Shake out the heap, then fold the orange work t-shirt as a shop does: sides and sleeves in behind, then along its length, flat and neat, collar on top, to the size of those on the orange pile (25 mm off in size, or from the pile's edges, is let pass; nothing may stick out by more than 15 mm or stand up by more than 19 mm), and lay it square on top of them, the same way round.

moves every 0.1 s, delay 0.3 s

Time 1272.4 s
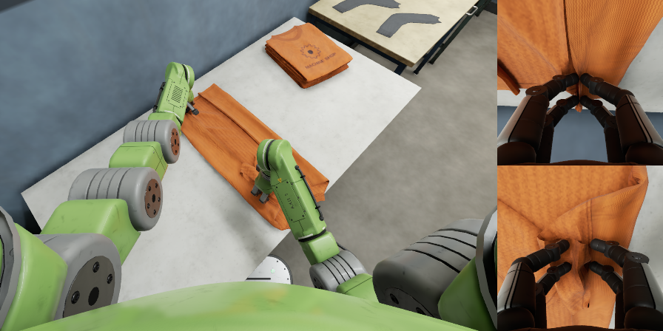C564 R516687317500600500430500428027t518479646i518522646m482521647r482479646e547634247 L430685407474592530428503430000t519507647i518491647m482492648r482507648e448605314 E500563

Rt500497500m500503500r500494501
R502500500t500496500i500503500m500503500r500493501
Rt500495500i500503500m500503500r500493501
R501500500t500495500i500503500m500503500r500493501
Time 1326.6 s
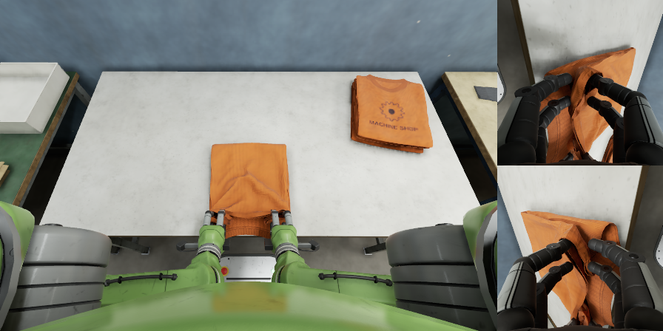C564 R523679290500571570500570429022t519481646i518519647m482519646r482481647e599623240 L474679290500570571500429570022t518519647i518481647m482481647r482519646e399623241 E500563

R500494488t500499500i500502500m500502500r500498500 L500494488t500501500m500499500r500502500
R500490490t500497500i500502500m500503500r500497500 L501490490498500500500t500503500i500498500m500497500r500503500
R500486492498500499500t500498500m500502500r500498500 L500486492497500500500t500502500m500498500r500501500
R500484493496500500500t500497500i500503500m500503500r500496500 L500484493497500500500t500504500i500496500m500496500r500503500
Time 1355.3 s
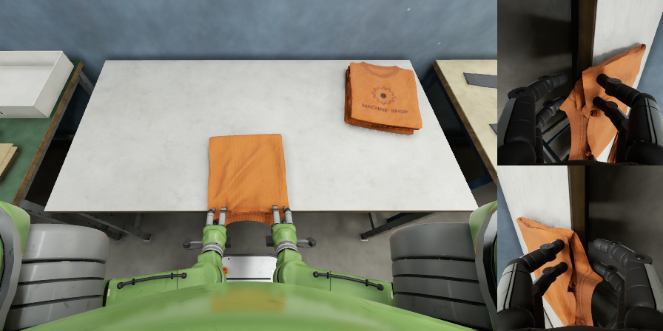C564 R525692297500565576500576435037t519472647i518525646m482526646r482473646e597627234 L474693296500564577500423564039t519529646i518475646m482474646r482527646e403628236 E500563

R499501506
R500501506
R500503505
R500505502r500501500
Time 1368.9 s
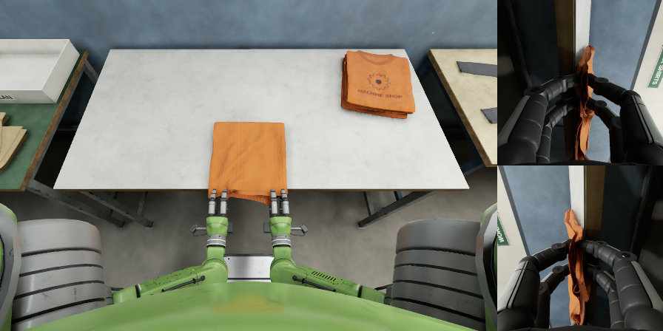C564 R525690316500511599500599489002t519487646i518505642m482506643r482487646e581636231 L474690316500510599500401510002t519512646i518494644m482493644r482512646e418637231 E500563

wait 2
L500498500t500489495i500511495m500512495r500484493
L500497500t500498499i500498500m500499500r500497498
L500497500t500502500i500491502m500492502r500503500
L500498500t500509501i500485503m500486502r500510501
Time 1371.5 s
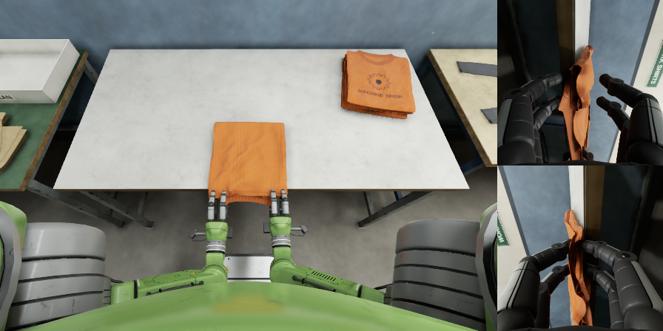C564 R525691316500511599500599489002t519487646i518505642m482506643r482487646e581636231 L474690311500511599500401511051t519534647i518467647m482467647r482534647e415636236 E500563

hold
L500500503502500500500
L500501506504500500500
L500502507505500500500
L500502507505500500500
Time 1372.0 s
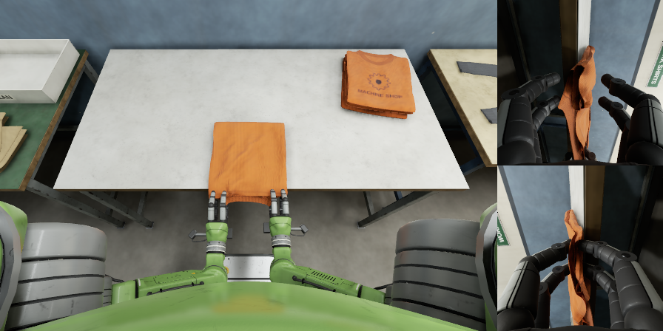C564 R525691316500511599500599489002t519487646i518505642m482506643r482487646e581636231 L474690311500511599500401511055t519536647i518465647m482464647r482536647e415636237 E500563

L500501507504500500500
L500501506504500500500
L500500506504500500500
L500500506503500500500t500499500i500502500m500501500r500499500
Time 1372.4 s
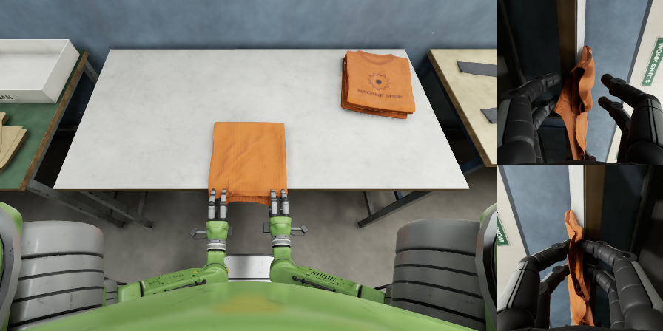C564 R525691316500511599500599489002t519487646i518505642m482506643r482487646e581636231 L474691314500504600500400504055t519536647i518465647m482464647r482536647e419638234 E500563

L500498504i500500499
L500495501501500500500t500498500i500501500m500502500r500498500
L500494500t500496499i500506499m500506499r500494499
L500494500t500498500i500502500m500502500r500498500
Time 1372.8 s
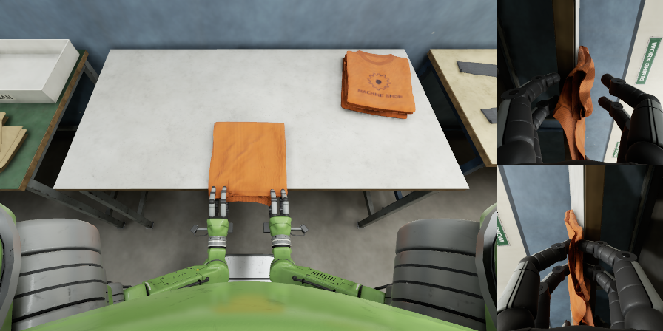C564 R525691316500511599500599489002t519487646i518505642m482506643r482487646e581636231 L474691317500499600500400499055t519536647i518465647m482464647r482536647e423639232 E500563

L500494500t500497499i500504499m500504499r500496499
L500494500t500500501i500500501m500500501r500500501
L500495500t500499500
L500495500i500499500
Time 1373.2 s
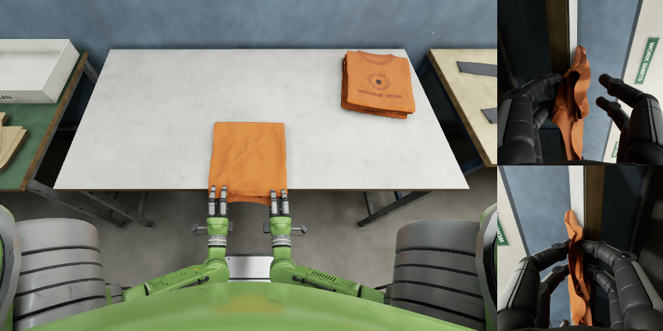C564 R525691316500511599500599489002t519487646i518505642m482506643r482487646e581636231 L474689317500498600500400498048t519532646i518469646m482468646r482532646e422638232 E500563

hold
hold
hold
hold
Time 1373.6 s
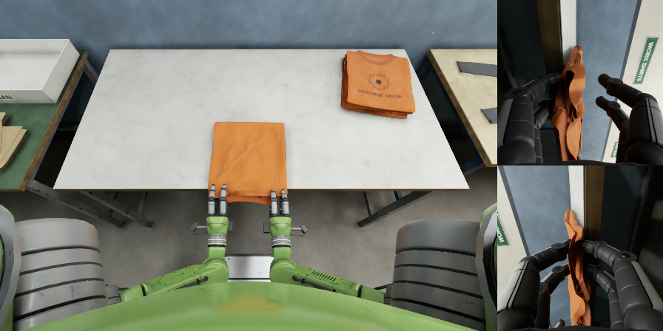C564 R525691316500511599500599489002t519487646i518505642m482506643r482487646e581636231 L474687317500498600500400498047t519531647i518469647m482468647r482532647e421638231 E500563

L500502499t500502500i500498500m500499499r500501499
L500505499
L500507499i500499500
L500507499
L500507499
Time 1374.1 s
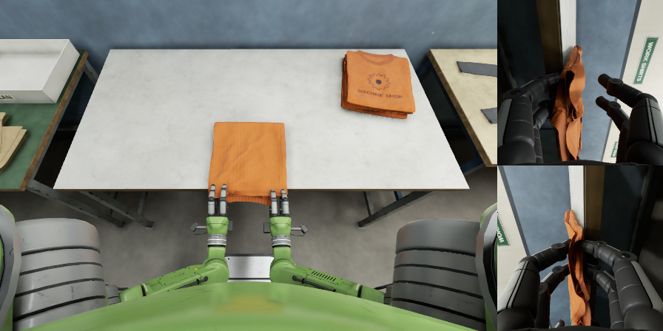C564 R525691316500511599500599489002t519487646i518505642m482506643r482487646e581636231 L474687317500498600500400498048t519532646i518468646m482468647r482532647e421638231 E500563

L500507499
hold
L500501501
hold
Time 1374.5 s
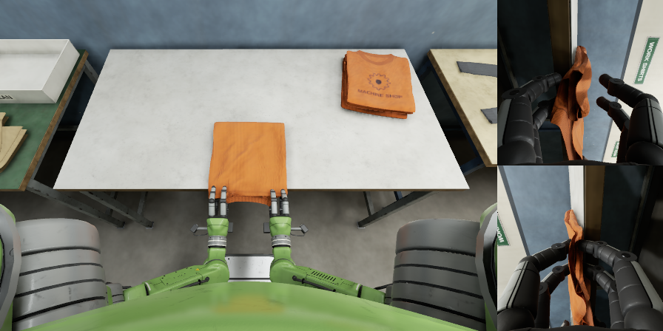C564 R525691316500511599500599489002t519487646i518505642m482506643r482487646e581636231 L474690317500498600500400498050t519533646i518467646m482467646r482533646e422639232 E500563

L500500501
hold
hold
hold
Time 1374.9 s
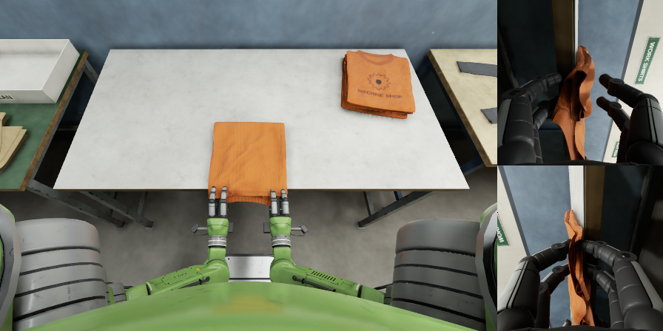C564 R525691316500511599500599489002t519487646i518505642m482506643r482487646e581636231 L474691317500498600500400498050t519533646i518467646m482467646r482533646e423639232 E500563

L500497500t500499500i500502500m500502500r500498500
L500495499t500494499i500509499m500509499r500491499
L500494499t500498500i500503500m500502500r500498500
L500494499t500501500i500499500r500501500
L500494499m500497501
L500494499r500502501
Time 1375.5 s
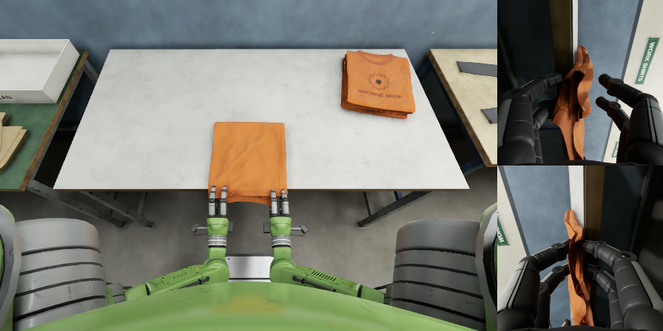C564 R525691316500511599500599489002t519487646i518505642m482506643r482487646e581636231 L474690317500498600500400498045t519531646i518470646m482470646r482530646e423639232 E500563

L500494499
L500495499
L500497500
hold
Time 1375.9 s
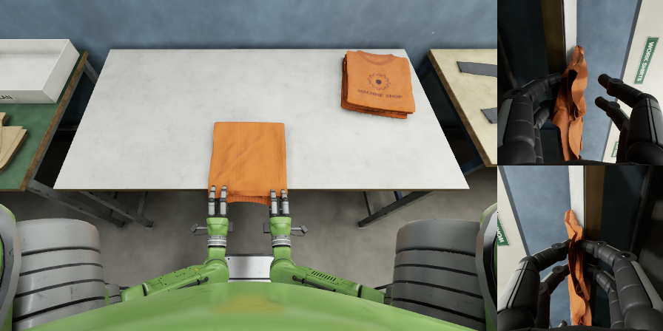C564 R525691316500511599500599489002t519487646i518505642m482506643r482487646e581636231 L474688317500498600500400498046t519532646i518469646m482469647r482531646e421638232 E500563

L500499500
hold
Lt500498501i500502501m500502500r500498500
L500501500t500498500i500504500m500505499r500495499
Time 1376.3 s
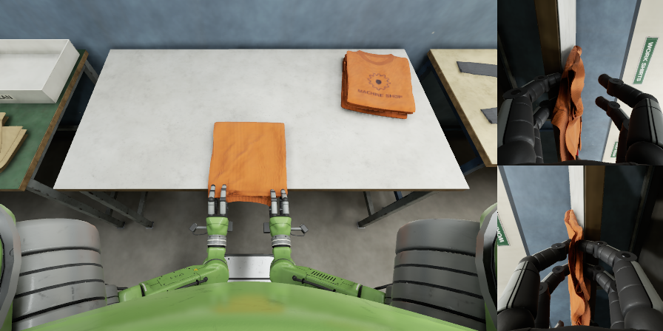C564 R525691316500511599500599489002t519487646i518505642m482506643r482487646e581636231 L474686316500498600500400498047t519532646i518469646m482469647r482531647e420638231 E500563

L500502500t500493499i500511498m500512498r500488498
L500502500t500496500i500503500m500503500r500497500
L500502499t500495499i500506499m500505499r500495499
L500503499t500500501i500499501m500499501r500501501
L500503500t500499500i500502500m500503500r500497500
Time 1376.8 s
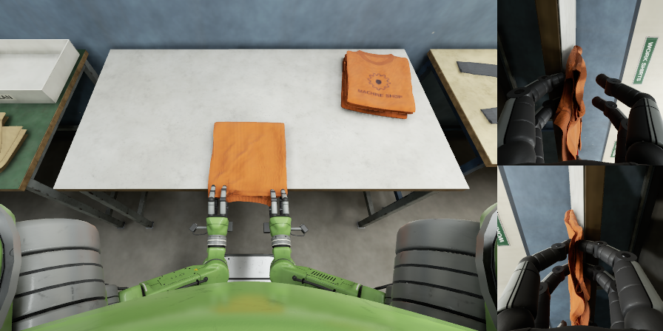C564 R525691316500511599500599489002t519487646i518505642m482506643r482487646e581636231 L474687317500498600500400498035t519527646i518476646m482476646r482524646e420638231 E500563

L500502500t500494499i500509498m500510498r500490498
L500502500t500496500i500504500m500503500r500496500
L500502500t500497501m500501501
L500503500t500498500i500503500m500503500r500497500
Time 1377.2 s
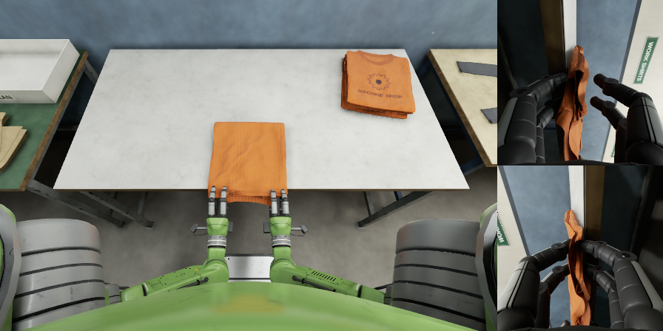C564 R525691316500511599500599489002t519487646i518505642m482506643r482487646e581636231 L474688316500498600500400498032t519525646i518477646m482478646r482522646e421638232 E500563

Lt500491497i500513496m500514496r500486496
L500502500t500485494i500522491m500522491r500478491
L499502500t500486495i500519492m500520492r500481492
L499503500t500489496i500514494r500484493
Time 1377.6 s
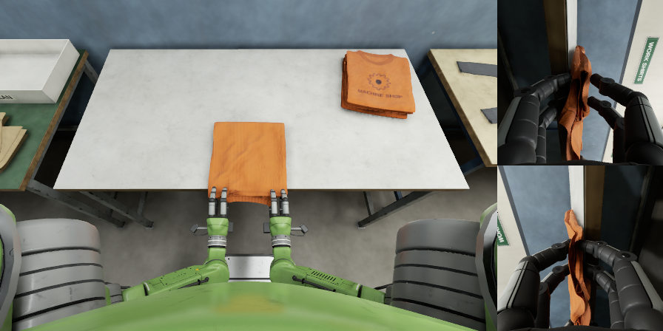C564 R525691316500511599500599489002t519487646i518505642m482506643r482487646e581636231 L474689316500498600500400498021t519520646i518483645m482483646r482516646e422638232 E500563

Li500514494m500517493
L500502499i500515493r500483492
Lt500490496m500517492
L500501500t500489496i500516493
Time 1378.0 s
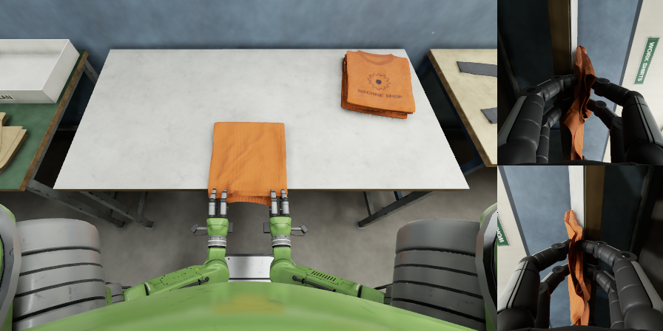C564 R525691316500511599500599489002t519487646i518505642m482506643r482487646e581636231 L474690317500498600500400498005t519512644i518491643m482490644r482509644e422639232 E500563

hold
Lm500518492r500482492
hold
Lt500488495i500517492
Lr500481491
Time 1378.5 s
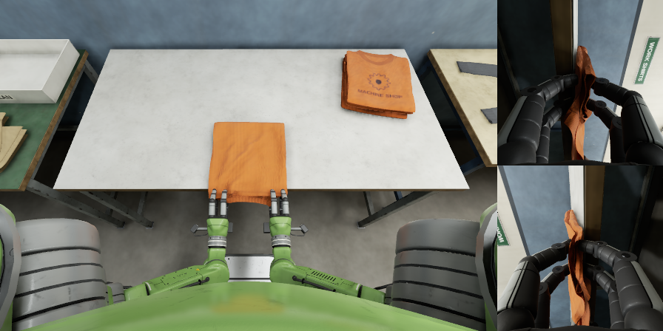C564 R525691316500511599500599489002t519487646i518505642m482506643r482487646e581636231 L474690317500498600500400498005t519512645i518491644m482491645r482510644e423639232 E500563

Lm500519491
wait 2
R500495501499500500500 L500495501496500500500i500518492
R500491501498500500500 L500491501493500500500
R500489501497500500500 L500488501491500500500
R500488501497500500500 L500488501491500500500
R500487502497500500500 L500487502491500500500
R500488503497500500500 L500487503491500500500
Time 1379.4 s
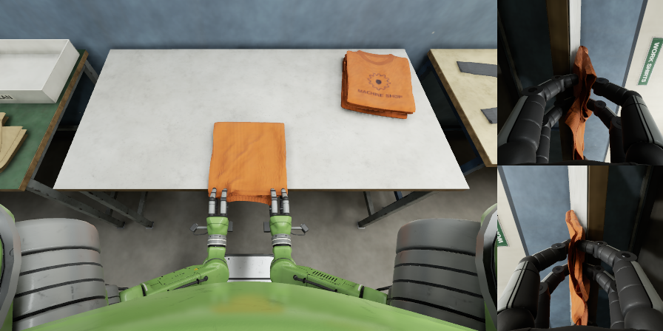C564 R525689316500512599500599488002t519487646i518505642m482506643r482487646e582636230 L474689317500503600500400503005t519512645i518491644m482491645r482510644e420637231 E500563

R500487504495500500500 L499486504491500500500
R500485505492500500500 L500485505491500500500r500481491
R500484505491500500500 L500484505491500500500
R500484505491500500500 L500484505491500500500
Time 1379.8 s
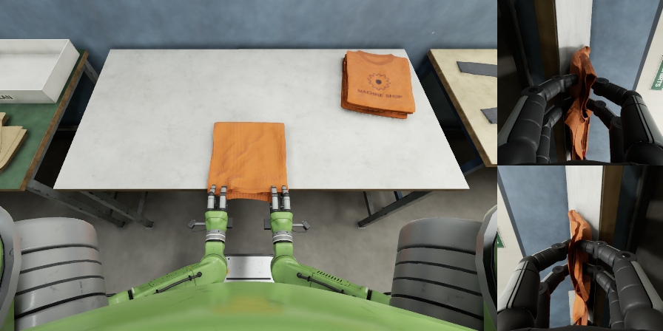C564 R525684317500517598500598483002t519487646i518505642m482506643r482487646e585634227 L474684318500516599500401516005t519512645i518491645m482491645r482509644e415634226 E500563

R500484506491500500500 L500484506491500500500t500488495r500481491
R500484507490500500500 L500484506491500500500
R500484506490500500500 L500483507490500500500m500520490
R500484505491500500500 L500485506491500500500t500488495i500519491r500481491
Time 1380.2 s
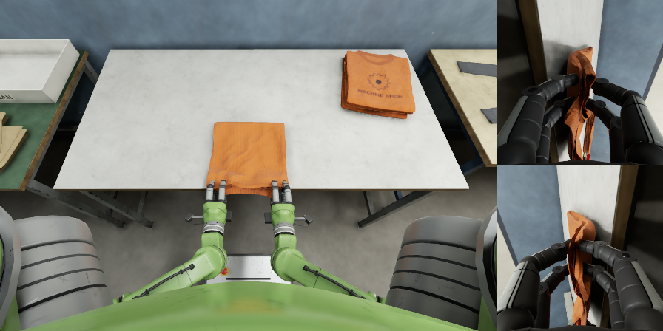C564 R525678319500529596500596471002t519487646i518505642m482506643r482487646e585631221 L474678320500529596500404529005t519512645i518491645m482490645r482509644e415632220 E500563

R500490504 L501490504495500500500
R500496502498500500500 L500496501498500500500
Lt500488494i500520490
hold
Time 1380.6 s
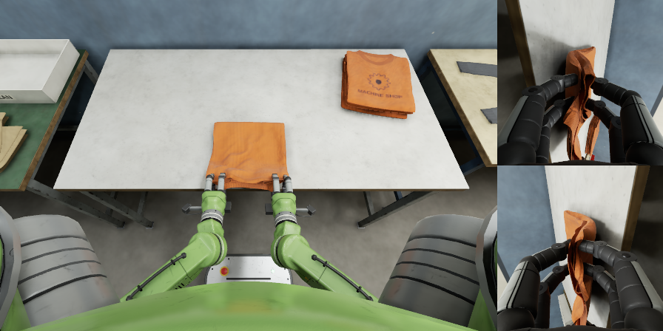C564 R525672321500542591500591458002t519487646i518505643m482506643r482487646e582630216 L474672322500542591500409542005t519511645i518490645m482490645r482509644e418631215 E500563

hold
hold
hold
hold
hold
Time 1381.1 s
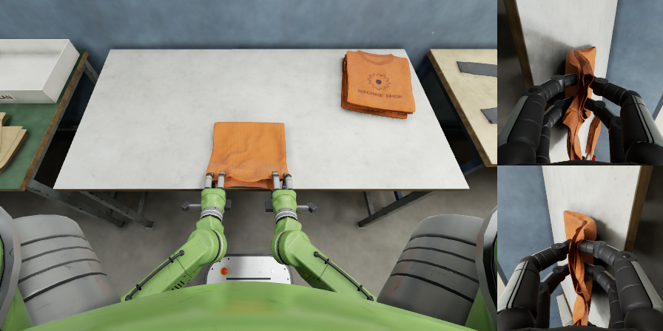C564 R525671322500544590500590456002t519487646i518506643m482506643r482487646e581630215 L474671323500544590500410544005t519511645i518490645m482490645r482509644e419630215 E500563

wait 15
R500489508496500500500 L500489508496500500500
R500478516492500500500 L500478516492500500500
R500471521491500500500 L500471519490500500500r500481491
R500471521491500500500 L500471519490500500500
R500471521491500500500 L500471519490501500500
R500472521490499500500m500484492 L500472520490501500500t500488495
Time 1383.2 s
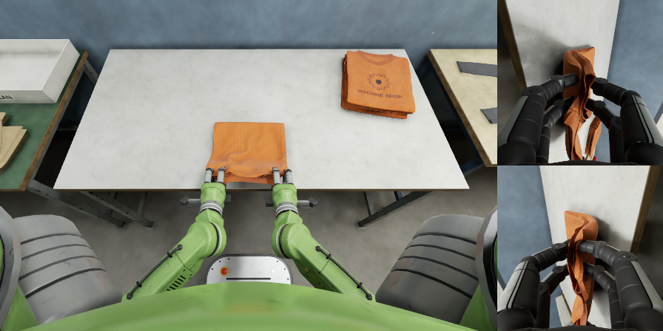C564 R525667325500549587500587451002t519487646i518506643m482506644r482487646e576631214 L474667326499548588500412548005t519511645i518490645m482490645r482509644e423631214 E500563

R500472521490499500500 L500472520491500500500
R500472521490500500500 L500472520491500500500
R500472521491500500500 L500473520491500501500
R500472522492500500500i500484493 L500473522491500501500m500521489
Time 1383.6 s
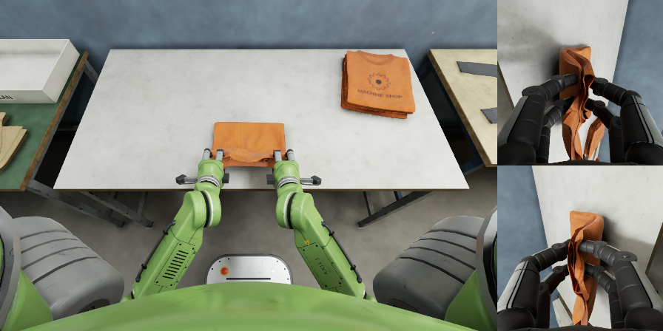C564 R525656333500560580500580440002t519487646i518506643m482506644r482487646e564634219 L474655334500560580500420560005t519511645i518490646m482490646r482508644e435633219 E500563

R500473522492500499500t500515493 L500473522492500500500
R500474522492500499500 L500473522492500500500
R500474522492500500500 L500474522492500500500
R500474522492501500500 L500473522492499500500
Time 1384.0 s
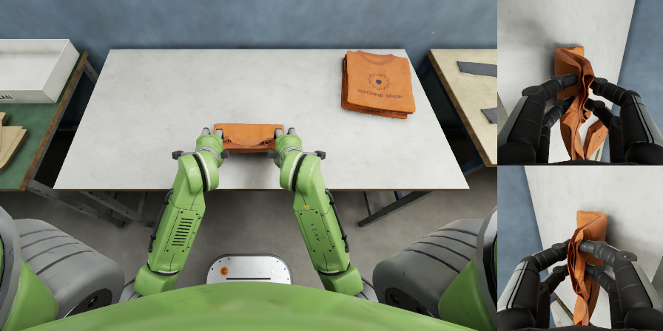C564 R525645342499570571500571430002t519487646i518506643m482506644r482487646e553635234 L474645342500570571500429570005t519510645i518490646m482490646r482508644e446634234 E500563

R500474521492501500500 L500474521492499500500
R500475520493500500500 L500475520492500500500
R501477519494500500500 L500477519493500500500
R500479517495500500500 L500479517495500500500
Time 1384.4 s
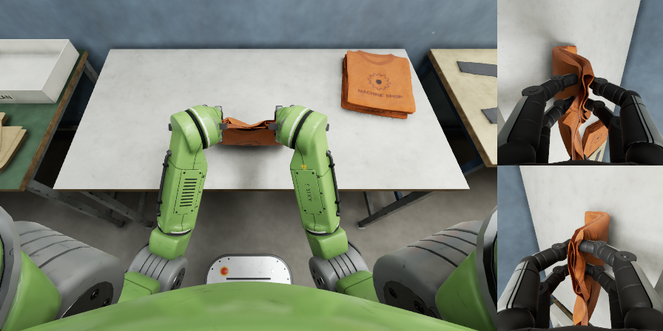C564 R525634351500578563500563422002t519487646i518506644m482506644r482487646e545630253 L474634351500578563500437578005t519510645i518490646m482490646r482508644e453630252 E500563

R500481516495500500500 L500481516496500500500
R500482515495500500500 L499482515496500500500
R500482515496500500500 L500482515495500500500
R500482516496500500500 L500482515495500500500
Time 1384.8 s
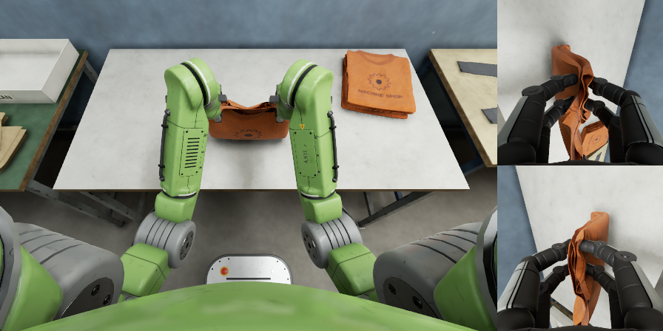C564 R525625359500583555500555417002t519487646i518506644m482507644r482487646e541622268 L474625359500584555500445584005t519510645i518490646m482490646r482508644e457621268 E500563

R501483515495500500500 L500483514496500500500
R500483513496500500500 L500483513496500500500
R500484510497500500500 L500484511496500500500
R500484508498500500500 L500484508
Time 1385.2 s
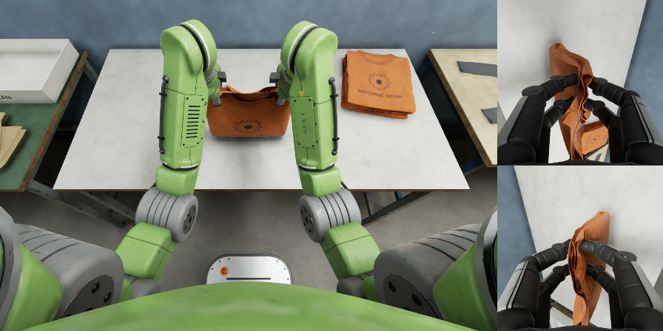C564 R525618366500587549500549413003t519488646i518506644m482507644r482487646e539613279 L474618366500587549500451587005t519510645i518490646m482490646r482508644e459612278 E500563

R500485506498500500500 L500485506498500500500
R500485505498500500500 L500485505498500500500
R500486505498500500500 L500485505498500500500
R500487504498500500500 L500487504498500500500
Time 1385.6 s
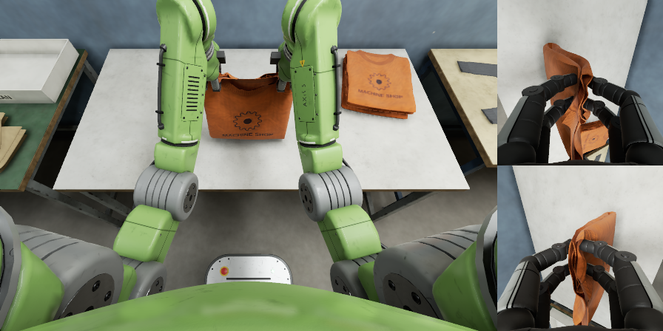C564 R525612371500590544500544410003t519488646i518506644m482507644r482488646e538605286 L474612371500590544500456590005t519510645i518490646m482490646r482508644e460604285 E500563

R500491502 L500492502
hold
hold
L500498498
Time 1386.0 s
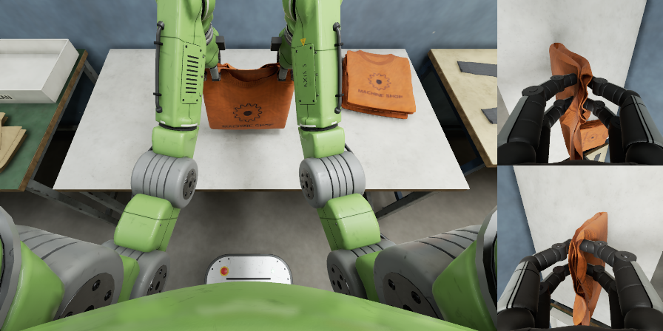C564 R525606374500591541500541409003t519488646i518506644m482507644r482488646e538599290 L474606374500591541500459591005t519510645i518490646m482490646r482508644e461598290 E500563

hold
hold
hold
R500498498 L499498498
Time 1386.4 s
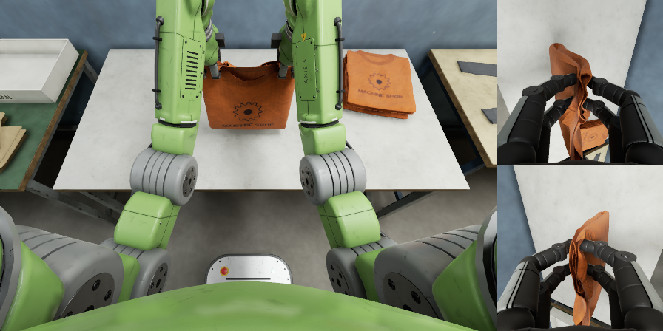C564 R525606374500591541500541409003t519488646i518506644m482507644r482488646e538598290 L474605374500591541500459591005t519510645i518490646m482490646r482508644e461597290 E500563

hold
hold
hold
R501499499
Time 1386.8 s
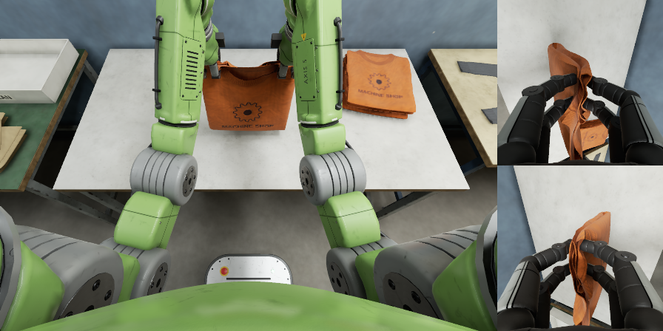C564 R524605374500591541500541409003t519488646i518506644m482507644r482488646e538598290 L474605374500591541500459591005t519510645i518490646m482490646r482508644e461597290 E500563

hold
R500498499 L500498499
R500493499e500493502 L500493499e501495503
R500484498e500485503 L500484498e501487503
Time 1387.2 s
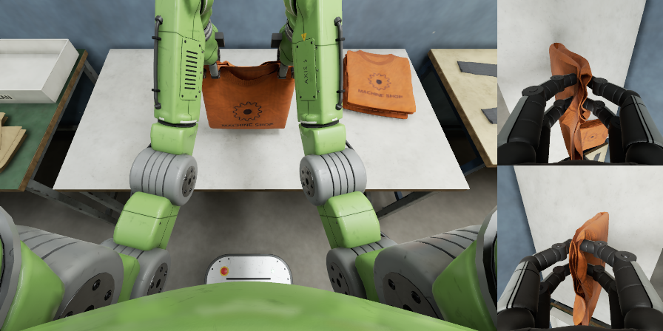C564 R525605374500591541500541409003t519488646i518506644m482507644r482488646e538598290 L474605374500591541500459591005t519510645i518490646m482490646r482508644e461597290 E500563

R500476498e500479503 L500477498e501479503
R500474498e500477503 L500474498e501476503
R500478498e500478502 L500477498e500478502
R500485498e500483500 L500485498e500483501
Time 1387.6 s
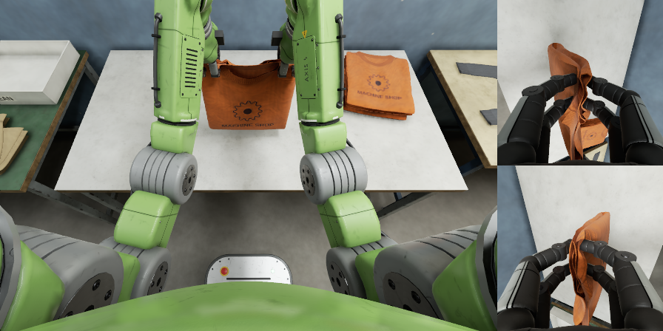C564 R525604374500591541500541409003t519488646i518506644m482507644r482488646e538598290 L474604374500591541500459591005t519510645i518490646m482490646r482508644e461597290 E500563

Re500492501 L500494499e499491500
R500498499 Le500497500
hold
hold
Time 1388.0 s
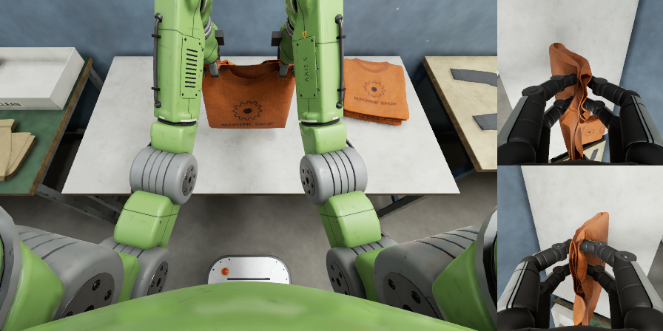C564 R525605374500591541500541409003t519488646i518506644m482507644r482488646e538598291 L474604374500591541500459591005t519510645i518490646m482490646r482508644e461597291 E500563

hold
hold
hold
hold
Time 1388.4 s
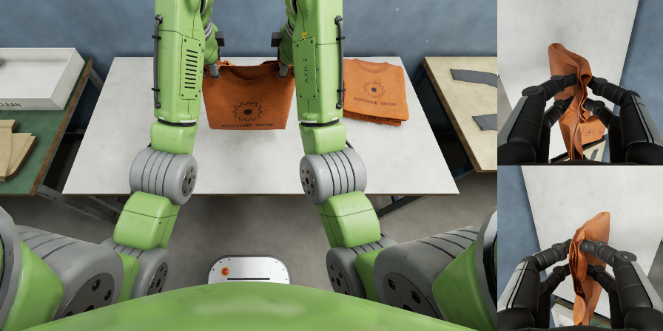C564 R525605374500591541500541409003t519488646i518506644m482507644r482488646e538597290 L474605374500591541500459591005t519510645i518490646m482490646r482508644e461597290 E500563

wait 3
L500499498
hold
R500499495 L500499495
R500500484501500500500 L500499485501500500500
R500500474502500500500 L500500474502500500500
R500500469502500500500 L500500469502500500500
